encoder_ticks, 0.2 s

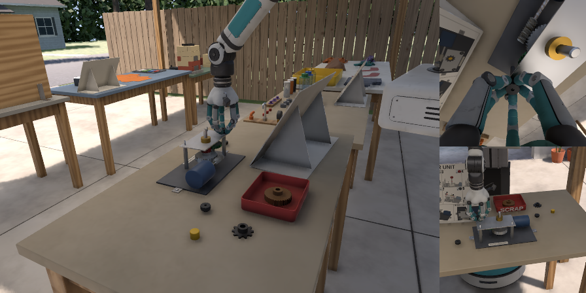R joints -2 55 81 0 44 9, 684 22 107, 0 0 -100, 99 -12 0, 21, tips 0 -18 146, 17 -6 146, 10 15 146, -11 16 145, -18 -6 146. Torso joints 832. Camera 44 775 438, 61 -70 -37, -76 -65 -3
2026,2671,2967,2047,2553,2151,21,0,-18,146,17,-6,146,10,15,146,-11,16,145,-18,-6,146,832

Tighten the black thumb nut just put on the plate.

2027,2671,2964,2051,2556,2448,6,0,-4,139,0,1,135,0,-1,136,-2,1,135,-1,0,136,832
